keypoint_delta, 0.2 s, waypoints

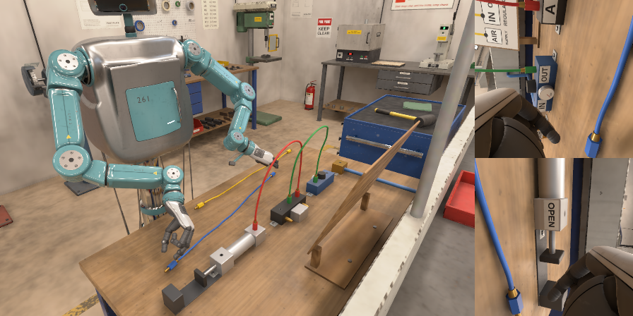R -203 597 627, -39 68 -61, 82 -3 -57, 18, tips 15 24 124, 15 71 125, 6 43 74. L 138 596 1144, 42 70 58, -83 4 55, 18, tips 15 -24 124, 15 -71 125, 6 -43 74. Base. Camera 653, -1 44 90, 100 2 0

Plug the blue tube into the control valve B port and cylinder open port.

R501510500504500498496500503t500504500i500496500m500500500 L502511499504500498496500503t500499499i500500500m500500501 B500500500
